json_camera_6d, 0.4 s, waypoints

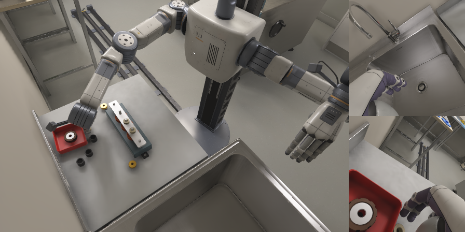R -356 41 927, -5 58 81, -42 -75 51, 34, tips 15 22 124, 24 71 125, 7 72 125, -10 40 66, -21 39 59. L 365 70 665, -5 58 81, 67 -58 46, 96, tips 15 12 123, 21 -106 124, 4 -106 125, -13 -107 122, -28 -104 102. Base. Camera 1673, 5 -58 -81
{"right": {"position": [-0.356, 0.041, 0.927], "rotation": [-0.905, 0.318, -0.282, -0.422, -0.748, 0.512], "gripper": 0.034, "thumb": [0.015, 0.022, 0.124], "index": [0.024, 0.071, 0.125], "middle": [0.007, 0.072, 0.125], "ring": [-0.010, 0.040, 0.066], "little": [-0.021, 0.039, 0.059]}, "left": {"position": [0.365, 0.070, 0.665], "rotation": [-0.738, -0.570, 0.363, 0.673, -0.580, 0.458], "gripper": 0.096, "thumb": [0.015, 0.012, 0.123], "index": [0.021, -0.106, 0.124], "middle": [0.004, -0.106, 0.125], "ring": [-0.013, -0.107, 0.122], "little": [-0.028, -0.104, 0.102]}, "base": [0.000, 0.000, 0.000]}

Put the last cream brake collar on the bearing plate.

{"right": {"position": [-0.355, 0.050, 0.935], "rotation": [-0.905, 0.319, -0.282, -0.423, -0.748, 0.511], "gripper": 0.021, "thumb": [0.015, 0.029, 0.124], "index": [0.023, 0.065, 0.125], "middle": [0.007, 0.063, 0.125], "ring": [-0.010, 0.040, 0.066], "little": [-0.022, 0.039, 0.060]}, "left": {"position": [0.365, 0.070, 0.665], "rotation": [-0.738, -0.570, 0.362, 0.673, -0.581, 0.458], "gripper": 0.096, "thumb": [0.015, 0.012, 0.123], "index": [0.021, -0.106, 0.124], "middle": [0.004, -0.106, 0.125], "ring": [-0.013, -0.107, 0.122], "little": [-0.028, -0.104, 0.102]}, "base": [0.000, 0.000, 0.000]}
